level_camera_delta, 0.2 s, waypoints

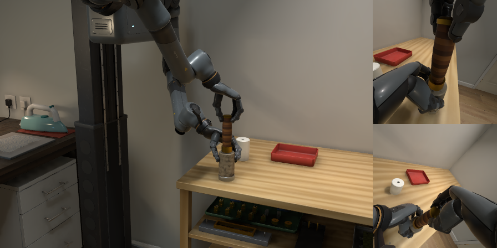R 142 372 1382, 0 100 -1, 99 0 16, 21, tips 16 29 123, 25 67 125, 6 65 124, -14 59 121. L 144 519 1379, 11 72 -69, -99 0 -16, 46, tips 17 -17 123, 26 -78 125, 6 -80 124, -15 -74 121. Base. Camera 601, 0 28 96, 100 0 0

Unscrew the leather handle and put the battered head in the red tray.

R500501500501402501485t504525491i499482494m500491497r499501500 L501501499500500500485t505454482i498527493m500516496r500505499 B500500500
